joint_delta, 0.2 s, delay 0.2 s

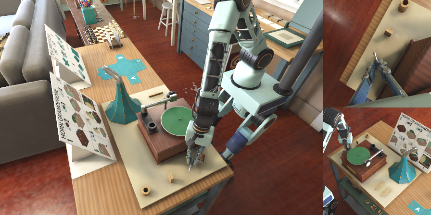R joints 2 37 30 117 -37 23 10, 463 206 58, 14 14 -98, 70 -72 0, 15. Torso joints 341. Base. Camera 767 506 794, -32 -62 -72, -90 44 1

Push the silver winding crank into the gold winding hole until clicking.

R653429655484586624354485 B500500500
